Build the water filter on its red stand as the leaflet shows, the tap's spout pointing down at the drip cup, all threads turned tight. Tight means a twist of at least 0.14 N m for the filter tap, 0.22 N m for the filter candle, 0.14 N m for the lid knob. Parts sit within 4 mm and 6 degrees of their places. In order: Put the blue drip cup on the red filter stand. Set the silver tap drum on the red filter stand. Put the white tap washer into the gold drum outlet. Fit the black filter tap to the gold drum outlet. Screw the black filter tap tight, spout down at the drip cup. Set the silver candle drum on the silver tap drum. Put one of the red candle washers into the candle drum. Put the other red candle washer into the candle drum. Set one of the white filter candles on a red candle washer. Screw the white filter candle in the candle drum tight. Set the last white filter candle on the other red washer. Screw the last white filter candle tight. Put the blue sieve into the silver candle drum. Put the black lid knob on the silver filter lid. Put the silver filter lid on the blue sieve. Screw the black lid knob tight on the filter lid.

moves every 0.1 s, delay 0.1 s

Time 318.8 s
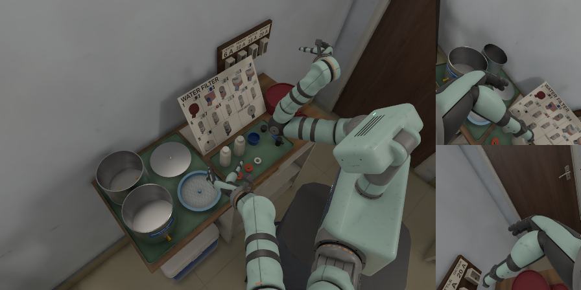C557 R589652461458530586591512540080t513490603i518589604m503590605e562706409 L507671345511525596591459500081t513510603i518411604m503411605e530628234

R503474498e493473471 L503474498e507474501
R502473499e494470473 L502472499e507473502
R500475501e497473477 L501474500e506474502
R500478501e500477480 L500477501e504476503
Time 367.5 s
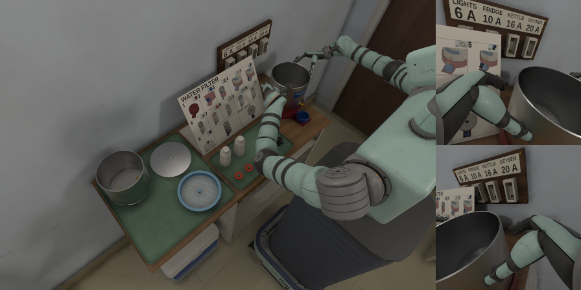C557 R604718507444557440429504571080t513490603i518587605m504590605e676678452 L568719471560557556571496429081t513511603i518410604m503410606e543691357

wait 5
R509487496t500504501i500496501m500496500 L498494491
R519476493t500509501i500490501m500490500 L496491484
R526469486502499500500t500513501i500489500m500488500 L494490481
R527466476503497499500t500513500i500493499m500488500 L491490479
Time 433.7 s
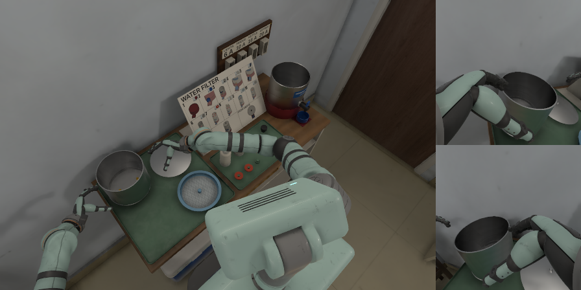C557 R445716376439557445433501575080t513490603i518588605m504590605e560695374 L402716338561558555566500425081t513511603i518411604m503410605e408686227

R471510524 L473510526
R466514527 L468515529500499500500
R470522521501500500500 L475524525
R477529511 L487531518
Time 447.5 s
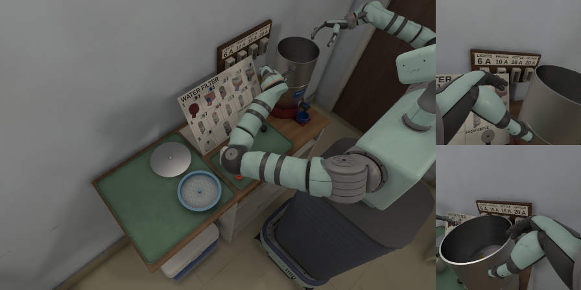C557 R612672493448565444426498567058t512504605i518574606m503575605e714658464 L556683452557560556568503427081t513511603i518411604m504411605e514676346

R500494446511489495500t501508500i500495500m500496500 L468497458500504512500
R498496446512489495500t500504500m500497500 L467498459500505514500
R493500447512489496500t500507500i500495500m500497500 L466497459501505515500
R487505448511489495500t500501500i500500499m500498500 L467497458501505515500
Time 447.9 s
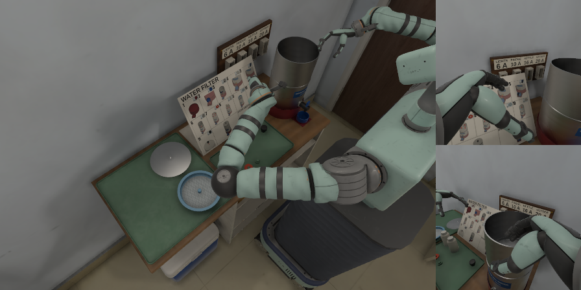C557 R612672470461578450416493554049t513509605i518570606m503571605e719648460 L542682434547570553562517423081t513511603i518411604m504411605e508668325

R480510451511490495500t500503500i500498500m500498500 L467497458500505515500e498469448
R473515456510491496500t500499500i500499500 L467498458500505514500
R469520463509491497500i500499500m500499500 L467498459500505514500
R466522466509492497500i500501500 L468498460500505514500
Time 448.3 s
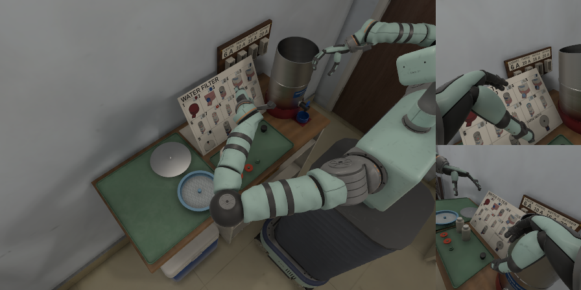C557 R601679451473587459409491540046t513510605i518569605m503570605e707654469 L527682416534579551551530419081t513511603i518411604m504411605e509654302

R465522467509493497500i500501500 L468498460500505514500
R466521468508493497500 L469498460500506515500
R470519471507494497500 L473498463500505513500
R474517475507494498500 L476498468501504511500
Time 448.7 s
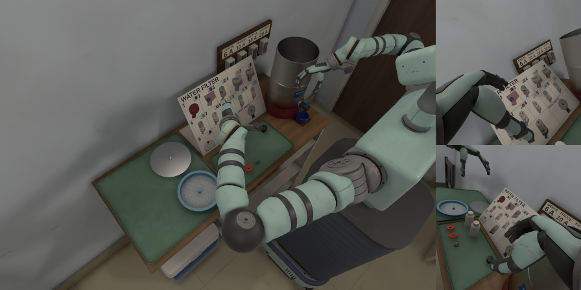C557 R586690438482593467405492529048t513509605i518570605m503570605e683666476 L512682398521585549537539416081t513511603i518411604m504411605e518639286

R478514479506495498500 L480498473501503510500
R486509486504497499500 L487499482500502507500
R493505491502498500500 L493498490499502504500
R495504494502499500500 L496498493500501503500
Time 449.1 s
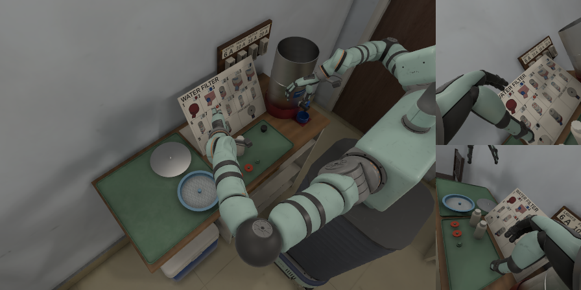C557 R579695431486595473403492523048t513509605i518570605m503570605e670670476 L505682390513586549530543415081t513511603i518411604m504411605e523633281

R495503494502499500500 L496498492500501503500
R495503494501499499500 L495498491500501503500
R495503494501498499500e489507497 L495499491500501503500
R495503494502498500500 L496499492500501503500
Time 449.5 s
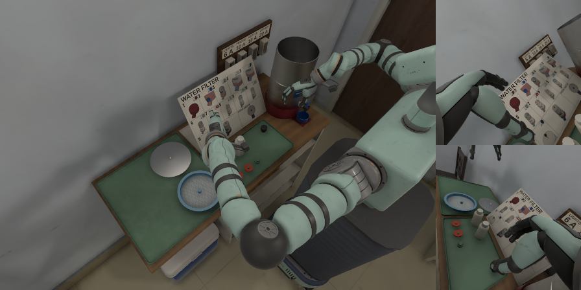C557 R576697428487596475402493520048t513509605i518570605m503570605e665672475 L502682386510587549527545415081t513511603i518411604m504411605e524631279

R495504493502499500500 L496499493500502503500e503501497
R495504493502499499500 L497499493500502503500e502507496
R493504493502498499500 L495499490501501504500
R483510484504496499500 L486497479501502507500
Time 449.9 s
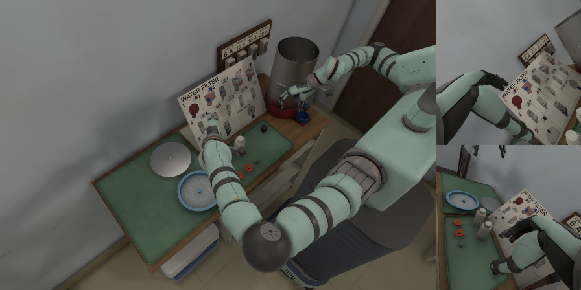C557 R573699425489597477402493518048t513509605i518570605m503570605e660674474 L500682383507587549523546414081t513511603i518411604m504411605e526633277

R472519473507494498500 L478497468501503511500e510539473
R466523467508493497500 L476497467501503511500e510546475
R465523466509493497500 L480499473501503509500e508539484
R466524468509493497500 L489499485500502505500e504522493
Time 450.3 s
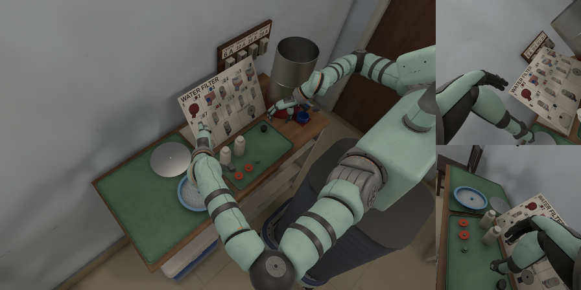C557 R558709412495599488400496507048t513509605i518570605m503570605e639679466 L489682370496587550512550414081t513511603i518411604m504411605e530650267

R468526470507494498500
R472530473506495499500 L503497501
R475535475506495499500
R478539478504496499500
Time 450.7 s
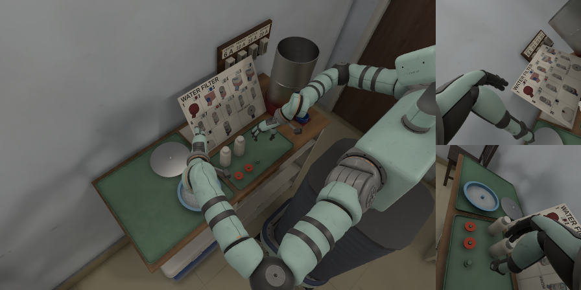C557 R545724400500600498400500498048t513509605i518570605m503570605e623684453 L488681369495587549511549414081t513511603i518411604m504411605e531651266

R481542481502498500500
R485541485
R489537490
R492530493
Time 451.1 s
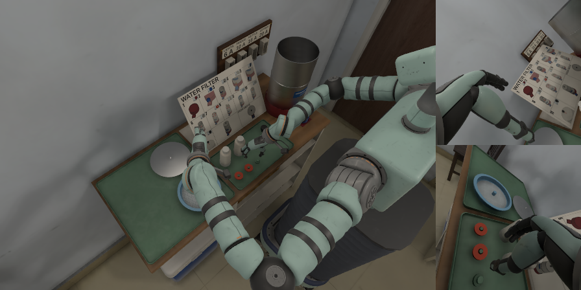C557 R538742393501600500400501496048t513509605i518570605m503570605e619692442 L488681369495587549511550414081t513511603i518411604m504411605e531651266

R495524494
R498513497
hold
hold
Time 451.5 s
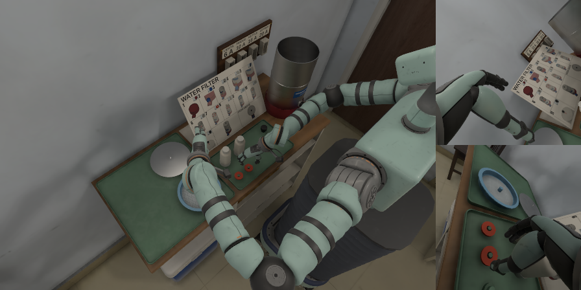C557 R536749392500600500400500496048t513509605i518570605m503570605e618694438 L488681369495587549511550414081t513511603i518411604m504411605e531651266

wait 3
R502499501 L503498501
R502499502 L503498502
hold
L502498500
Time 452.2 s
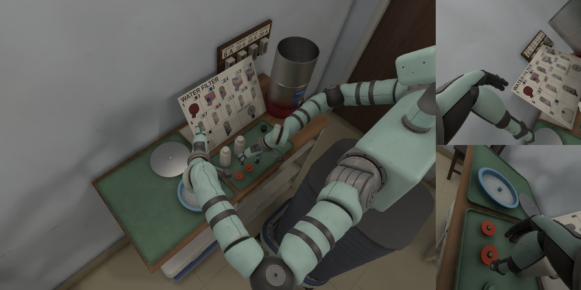C557 R536749392500600500400500497048t513509605i518570605m503570605e618695438 L489681370495587549511550414081t513511603i518411604m504411605e530651267

hold
hold
R502507500
R502516500
R501519499
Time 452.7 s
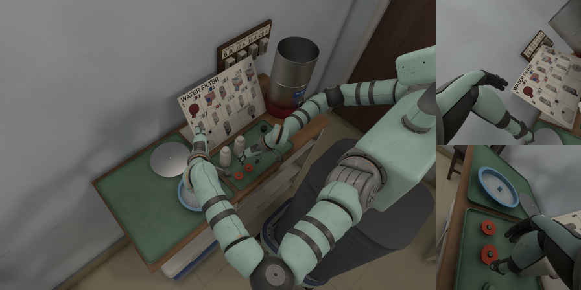C557 R536752392500600500400500497048t513509605i518570605m503570605e619696437 L489681370495587549511550414081t513511603i518411604m504411605e530651267

R501518499
R501515500
R501510500
R502504500
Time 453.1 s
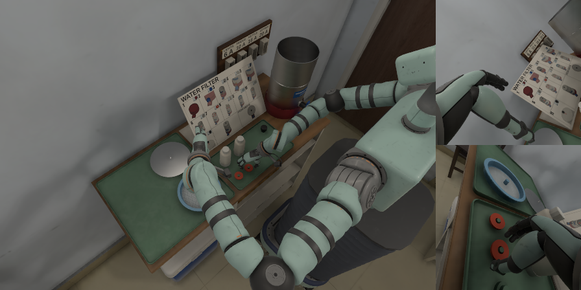C557 R536759392500600500400500497048t513509605i518570605m503570605e619699434 L489681370495587549511550414081t513511603i518411604m504411605e530651267

R502500500
hold
hold
Rt500501500i500499500m500499500
R500498499t500504500i500495500m500495500
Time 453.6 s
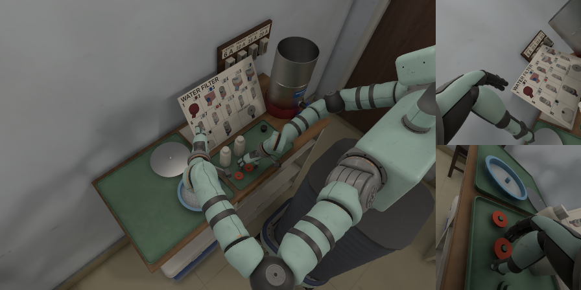C557 R536760392500600500400500497047t513509605i518570605m503570605e620699434 L489681370495587549511550414081t513511603i518411604m504411605e530651267

hold
Rt500505500i500495500m500495500
Rt500504500i500495500m500494500
Rt500504500i500495500m500495500
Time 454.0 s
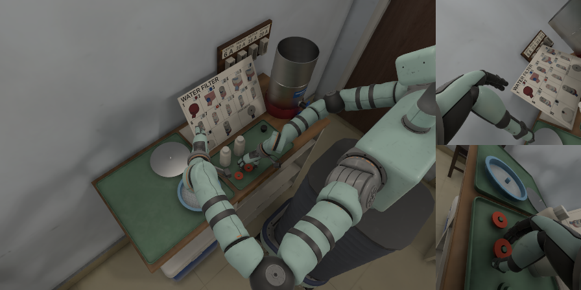C557 R536760392500600500400500497037t513514605i518564605m503563606e619699434 L489681370495587549511550414081t513511603i518411604m504411605e530651267

R502499500t500504500i500495500m500494500
Rt500499500i500495500m500499500
R501497500t500504499i500498499m500499499e497496501
R501494500t500509498i500496499m500498499
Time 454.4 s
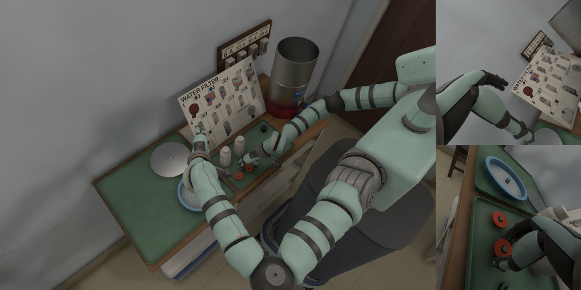C557 R536760392500600500400500497034t513513605i518560606m503561606e619698434 L489681370495587549511550414081t513511603i518411604m504411605e530651267

R502484500t501511498
R502471501i500495499m500496499
R504459504
R509451508499502499500t500508499
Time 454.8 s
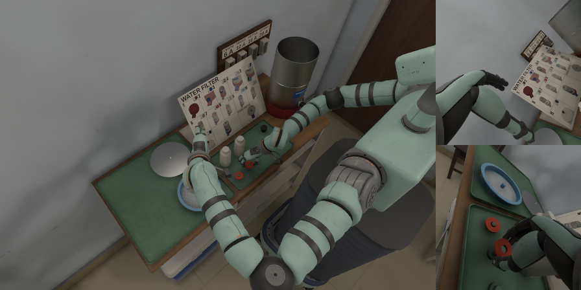C557 R536749393500600500400500497032t513516604i518560605m503561605e619695439 L489681370495587549511550414081t513511603i518411604m504411605e530651267

R514450514498504499500e504480525
R519453519498504499500
R522456522498505498500
R524457524497506498500
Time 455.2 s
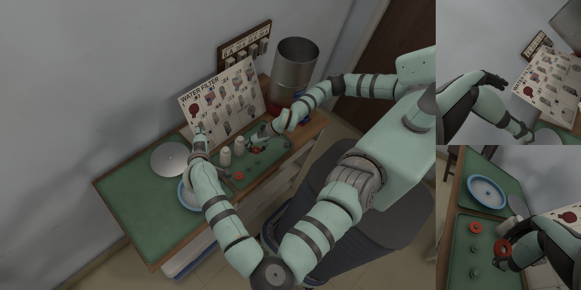C557 R544728400501600497400501503032t513515604i518560605m503561605e623686451 L489681370495587549511550414081t513511603i518411604m504411605e530651267

R524457525497506498500
R524457525497505498500
R524457524497505498500
R524457524497506497500
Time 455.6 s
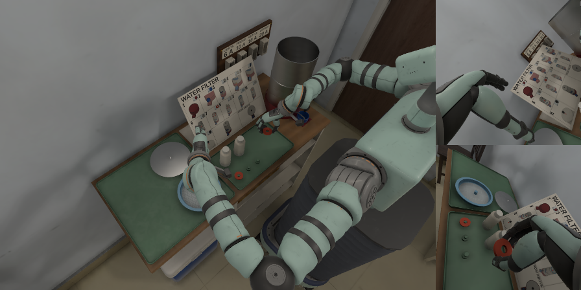C557 R554710411503600492401504511032t513515604i518560605m503561605e631677462 L489681370495587549511550414081t513511603i518411604m504411605e530651267

R524457525498506497500
R524457526498506498500
R524459528497507498500
R523461530496507497500
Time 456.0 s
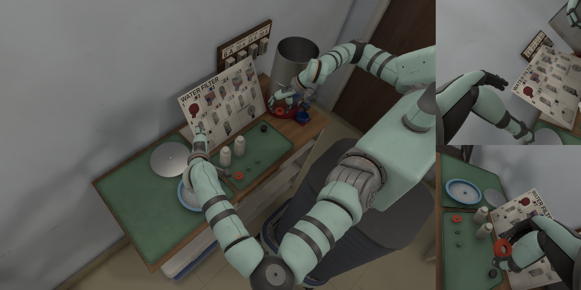C557 R564692423505599488402507521032t513515604i518560605m503561605e640662471 L489681370495587549511550414081t513511603i518411604m504411605e530651267

R522463534496507497500
R521466538496508497500
R519470542495509497500
R517473545495510497500e528488506
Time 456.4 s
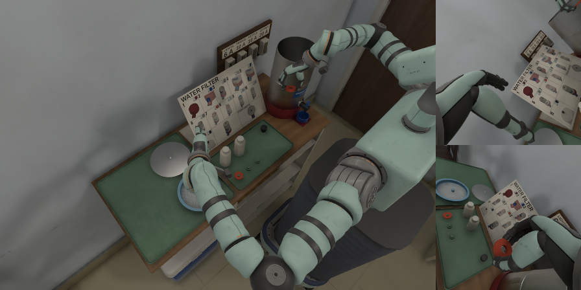C557 R572677439507598481406513531032t513515604i518560605m503561605e654651477 L489681370495587549511550414081t513511603i518411604m504411605e530651267

R517477547496510497500e526490504
R517480548496509497500
R516484549496508498500
R516489550497506499500
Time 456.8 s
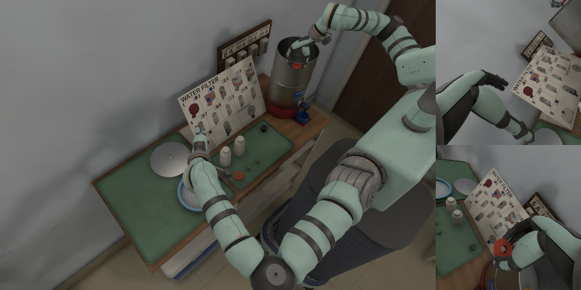C557 R579669460507596472412519543032t513515604i518560605m503561605e665647478 L489681370495587549511550414081t513511603i518411604m504411605e530651267

R516494550499505499500
R516501549499504499500
R513515541499503499500
R510530530500502499500
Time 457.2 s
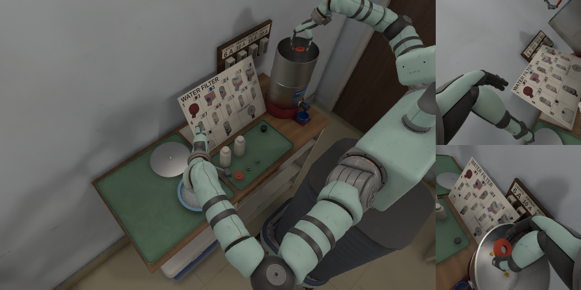C557 R585670481507595469415522547032t513515604i518560605m503561605e671649478 L489681370495587549511550414081t513511603i518411604m504411605e530651267

R504542516e504528499
R498548503e501533498
R490546495
R485542492
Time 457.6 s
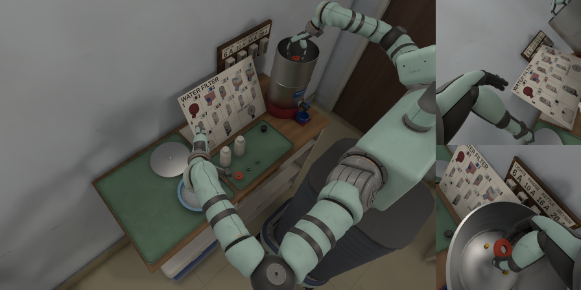C557 R584691485508595469415522548032t513515604i518560605m503561605e672662478 L489681370495587549511550414081t513511603i518411604m504411605e530651267

R485534493
R489528494
R495521496
R500515499
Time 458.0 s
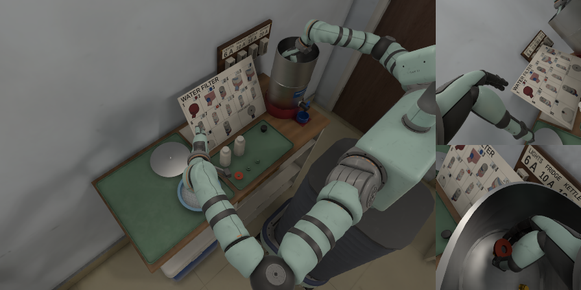C557 R578704482508595470415522548032t513515604i518560605m503561605e668669476 L489681370495587549511550414081t513511603i518411604m504411605e530651267

R502507499
R502501500
hold
hold
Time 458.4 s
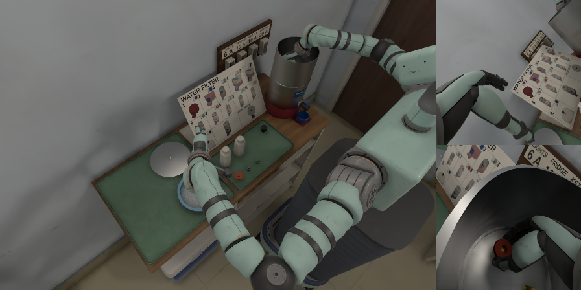C557 R578706482507595470415522548032t513515604i518560605m503561605e668671476 L489681370495587549511550414081t513511603i518411604m504411605e530651267

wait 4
R501499500
R500500501
R500501500
R501501500
R502501499
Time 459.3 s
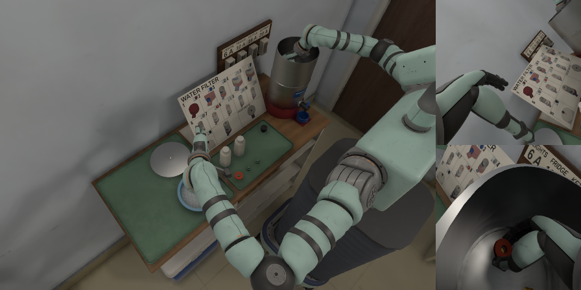C557 R578707482507595470415522548032t513515604i518560605m503561605e668671476 L489681370495587549511550414081t513511603i518411604m504411605e530651267

hold
R502500499
R502500498
R502500499
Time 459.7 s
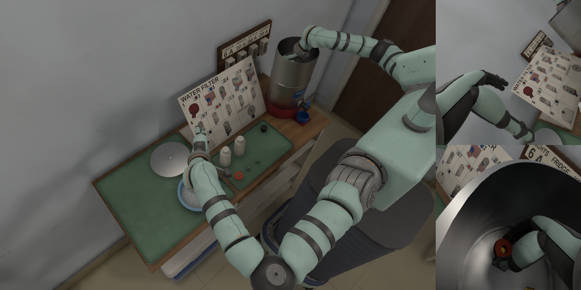C557 R578708482507595470415522548032t513515604i518560605m503561605e668671476 L489681370495587549511550414081t513511603i518411604m504411605e530651267

R501501500
R501502500
hold
R502500500
